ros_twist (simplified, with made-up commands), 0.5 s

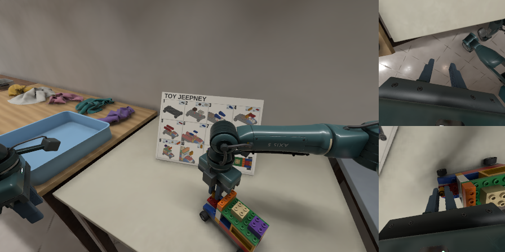R 395 -108 77, 0 0 -100, -81 -58 0, 14. L 340 326 151, 0 -1 -100, -81 -58 0, 37. Base. Camera 118 -7 494, 84 -7 -53, -8 -100 0

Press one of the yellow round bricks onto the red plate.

right_twist: {linear: {x: 0.000, y: 0.000, z: 0.004}, angular: {x: 0.00, y: 0.00, z: 0.00}}
right_gripper: {position: 0.000}
left_twist: {linear: {x: 0.000, y: 0.000, z: 0.000}, angular: {x: 0.00, y: 0.00, z: 0.00}}
left_gripper: {position: 0.037}
cmd_vel: {linear: {x: 0.000, y: 0.000}, angular: {z: 0.000}}
